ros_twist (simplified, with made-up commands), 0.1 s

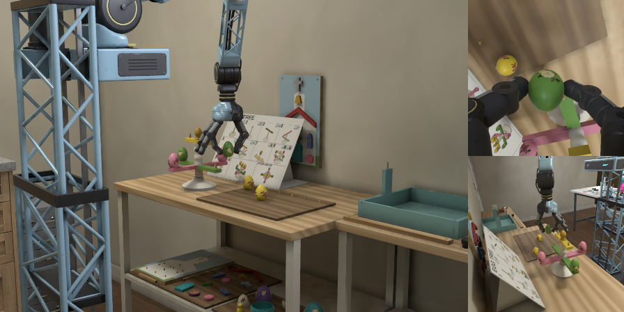R 657 298 177, 1 0 -100, -93 36 -1, 38, tips 0 -32 176, 30 107 170, 0 29 178, -30 107 170. Camera -668 -1558 527, 58 80 -16, 81 -59 -1

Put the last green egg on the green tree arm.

twist: {linear: {x: -0.025, y: 0.171, z: -0.017}, angular: {x: -0.03, y: 0.01, z: 0.24}}
gripper: {position: 0.023}
thumb: {thumb_x: 0.000, thumb_y: 0.000, thumb_z: 0.000}
index: {index_x: 0.000, index_y: -0.028, index_z: 0.017}
middle: {middle_x: 0.000, middle_y: 0.000, middle_z: 0.000}
ring: {ring_x: 0.000, ring_y: -0.021, ring_z: 0.012}
